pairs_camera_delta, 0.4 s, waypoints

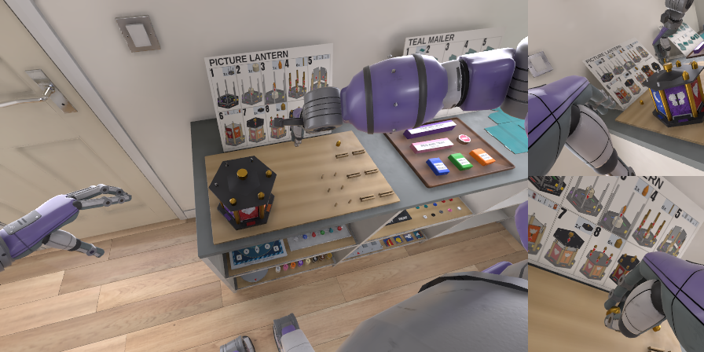R 97 -105 619, -2 55 84, 3 -84 55, 5, tips 15 38 124, 24 56 126, 6 58 125, -10 42 56. L -311 97 428, 38 29 88, -34 93 -16, 96, tips 15 12 123, 21 -106 124, 4 -106 125, -13 -107 122. Base. Head -21 55. Camera 1399, 0 -58 -82

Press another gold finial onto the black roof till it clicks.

R: position x=-86 y=+26 z=-54 rotation rx=+0.7 ry=-0.5 rz=+0.0 grip=-5 thumb thumb_x=+1 thumb_y=+15 thumb_z=-6 index index_x=-2 index_y=-8 index_z=-3 middle middle_x=+0 middle_y=-7 middle_z=-4 ring ring_x=+0 ring_y=+0 ring_z=+0 | L: position x=+0 y=+0 z=+0 | base forward=+0 left=+0 turn_left=+0.0
